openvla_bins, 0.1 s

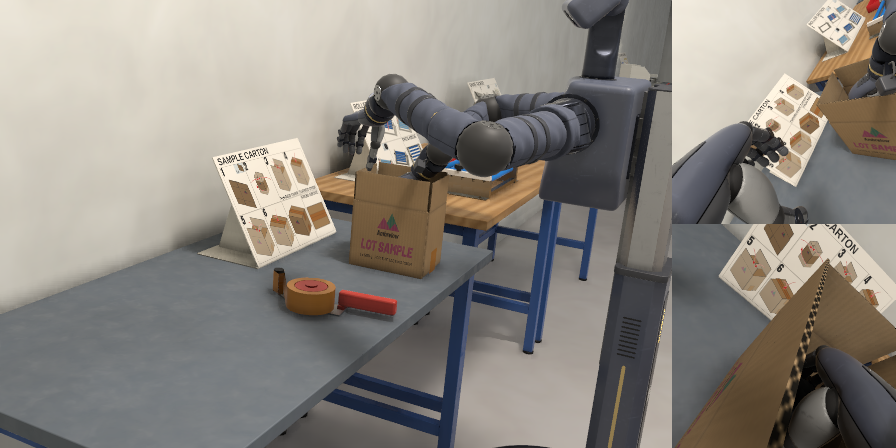R 151 -12 2095, -7 96 27, -90 -17 40, 52, tips 17 10 125, 21 78 126, 4 77 125, -13 79 122, -28 79 109. L 61 -151 1789, -16 86 49, 34 51 -79, 63, tips 15 -8 124, 21 -86 125, 4 -86 125, -12 -87 122, -28 -88 109. Base. Camera 1446, 7 -96 -27

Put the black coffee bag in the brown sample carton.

128 128 128 128 128 128 98 128 131 127 128 125 128 128 126 128 128 128 128 128 128 128 128 128 128 128 128 128 165 128 128 128 128 128 128 128 128 128 128 128 128 128 128 128 128 128 128
